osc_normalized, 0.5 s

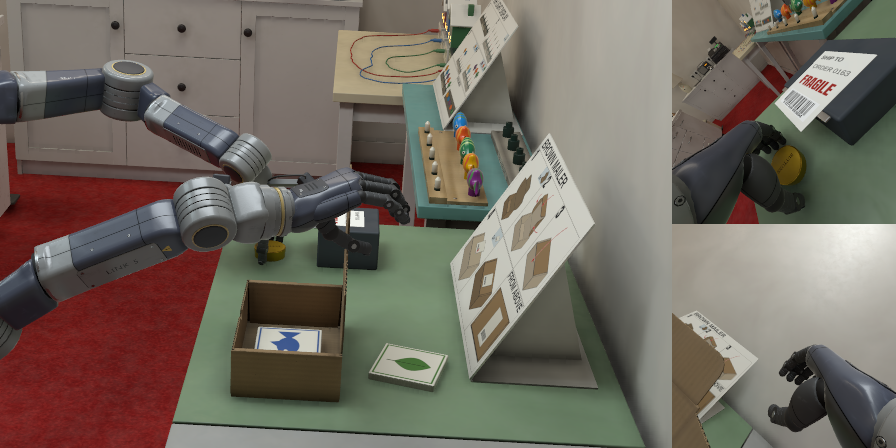R 777 -250 298, 71 29 -65, 60 24 76, 44, tips 15 17 124, 21 76 126, 4 76 126, -12 77 122, -27 79 109. L 602 311 18, 0 1 -100, -20 -98 -1, 76, tips 15 -1 124, 21 -93 126, 4 -92 125, -13 -92 122, -27 -93 108. Base. Camera 727 -1570 841, 0 93 -38, 100 2 5

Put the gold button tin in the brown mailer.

[0.000, 0.000, 0.000, 0.000, 0.000, 0.000, 0.08, 0.000, 0.000, 0.000, 0.000, 0.000, 0.000, 0.000, 0.000, 0.000, 0.000, 0.000, 0.000, 0.000, 0.000, 0.000, 0.000, 0.002, -0.009, 0.000, 0.000, 0.000, -0.37, 0.000, -0.018, 0.003, -0.002, 0.027, 0.000, 0.002, 0.028, 0.001, 0.000, 0.017, 0.000, 0.000, 0.014, 0.006, 0.000, 0.000, 0.000]
